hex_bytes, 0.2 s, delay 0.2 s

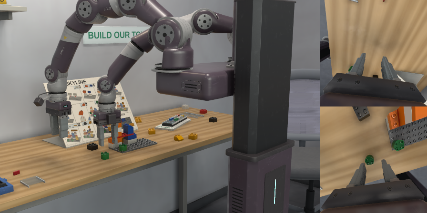R -203 415 1431, 0 100 0, 84 0 55, 46. L -375 367 1384, 0 100 0, -73 -1 68, 47. Base. Camera 1261, 0 19 98, 100 1 0

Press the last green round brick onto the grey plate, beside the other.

7E07B980F80B80D7D381E80080080080080080080F800800800
